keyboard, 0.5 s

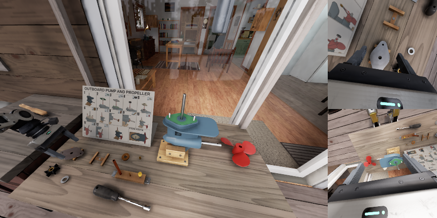R 115 -8 125, 0 100 0, -99 0 16, 110. L -457 462 313, 51 86 -1, -2 0 -100, 86. Base. Head 9 36. Camera 526, 0 59 80, 100 0 0

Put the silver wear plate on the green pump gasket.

L> a10 f4
